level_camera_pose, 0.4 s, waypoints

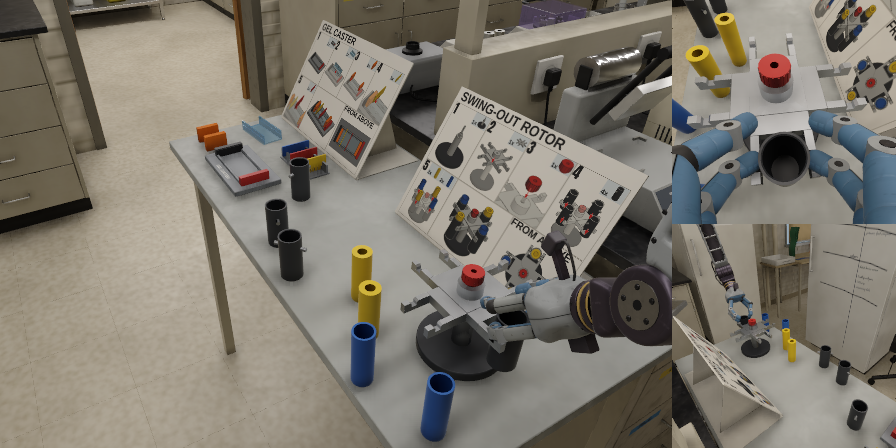R 239 528 535, -29 68 67, 92 0 40, 41, tips 18 -29 147, 18 28 147, -18 26 146, -18 -27 146. Base. Camera 680, 0 58 81, 100 0 0
R560632384471568567592500540041t500500500i500500500m500500500r500500500 B500500500

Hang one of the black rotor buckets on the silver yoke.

R560633384471568567592500540041t500501500i500501500m500490498r500513497
